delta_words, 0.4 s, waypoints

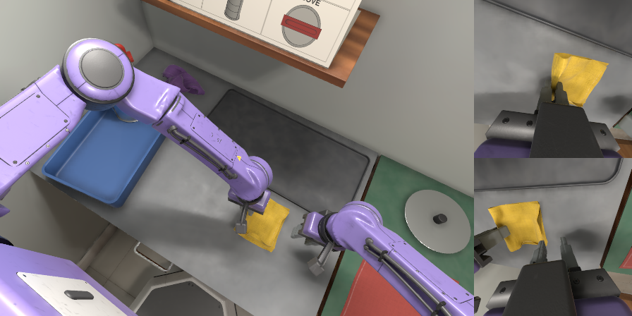R 194 711 141, -24 97 10, 89 26 -37, 30. L 61 751 222, 5 100 -2, 91 -6 -41, 10. Base. Camera 798, 4 89 45, 100 -4 0

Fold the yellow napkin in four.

R right 0 L right 11 up 48 near 6 tipaway 1 tipleft 3 close 3 B500500500
